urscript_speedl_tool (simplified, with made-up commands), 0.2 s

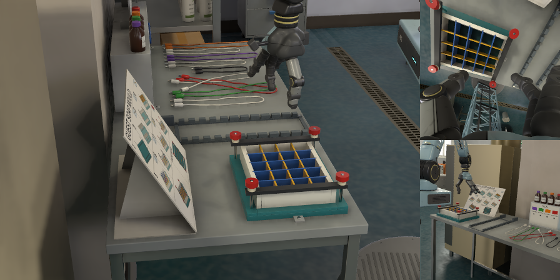R 176 619 1527, -2 100 1, -37 -2 93, 93, tips 0 -59 176, 30 124 158, 0 57 178, -30 124 158. Base. Camera 1736, -1 44 90, 100 2 0

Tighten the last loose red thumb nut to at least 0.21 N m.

speedl(in_tool([-0.157, -0.133, -0.004, 0.01, 0.00, 0.03]), a=5)
rq_move(64)
set_thumb([0.000, -0.032, 0.001])
set_index([0.000, 0.000, 0.000])
set_middle([0.000, 0.033, 0.001])
set_ring([0.000, 0.000, 0.000])
set_base([0.000, 0.000, 0.00])
